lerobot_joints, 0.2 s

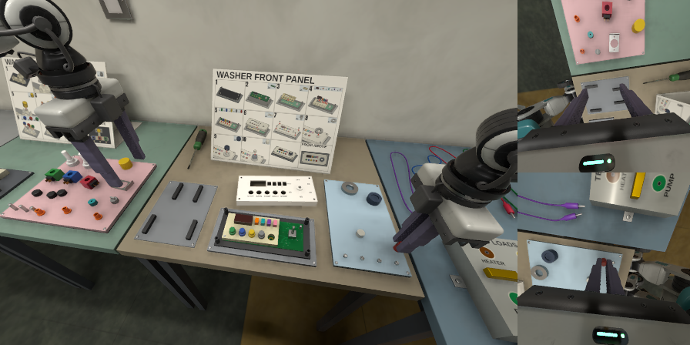R joints 118 68 -120 126 -84 81 -29, 359 -288 52, 0 0 -100, -100 10 0, 11. L joints 125 54 -118 98 -70 88 -57, 462 305 148, 0 0 -100, 99 -10 0, 77. Torso joints 279. Base. Camera 152 3 451, 71 3 -70, 4 -100 0
{"right_j1.pos": 117.8, "right_j2.pos": 67.6, "right_j3.pos": -119.9, "right_j4.pos": 126.2, "right_j5.pos": -84.1, "right_j6.pos": 80.7, "right_j7.pos": -29.0, "right_grip.pos": 9, "left_j1.pos": 124.7, "left_j2.pos": 53.6, "left_j3.pos": -117.9, "left_j4.pos": 98.1, "left_j5.pos": -70.2, "left_j6.pos": 88.5, "left_j7.pos": -56.6, "left_grip.pos": 60, "t1.pos": 278.9, "forward.pos": 0.0, "left.pos": 0.0, "turn_left.pos": 0.0}

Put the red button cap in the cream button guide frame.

{"right_j1.pos": 122.7, "right_j2.pos": 64.0, "right_j3.pos": -118.4, "right_j4.pos": 125.9, "right_j5.pos": -78.0, "right_j6.pos": 83.3, "right_j7.pos": -26.7, "right_grip.pos": 7, "left_j1.pos": 124.7, "left_j2.pos": 53.6, "left_j3.pos": -118.0, "left_j4.pos": 98.0, "left_j5.pos": -70.2, "left_j6.pos": 88.5, "left_j7.pos": -56.6, "left_grip.pos": 60, "t1.pos": 278.8, "forward.pos": 0.0, "left.pos": 0.0, "turn_left.pos": 0.0}
